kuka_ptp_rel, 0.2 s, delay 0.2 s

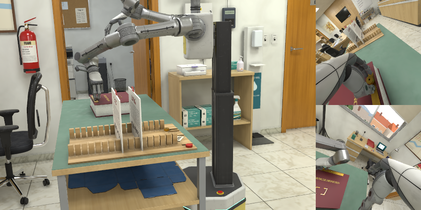R joints 102 32 -61 96 -111 99 -98, 557 76 1283, 0 0 -100, 100 0 0, 104, tips 9 -10 133, 25 112 135, 7 113 135, -11 113 131. L joints 78 44 -95 58 -99 98 -32, 660 342 949, 1 0 -100, 48 -88 1, 31, tips 15 -27 134, 25 -74 135, 7 -74 135, -11 -43 71. Torso joints 829. Base. Camera 211 2231 1333, 5 -97 -23, -100 -4 -3

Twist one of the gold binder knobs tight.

L: PTP_REL {A1 -2.41, A2 -3.11, A3 4.22, A4 -13.22, A5 7.23, A6 3.99, A7 12.33}
L: GRIP(30.6)
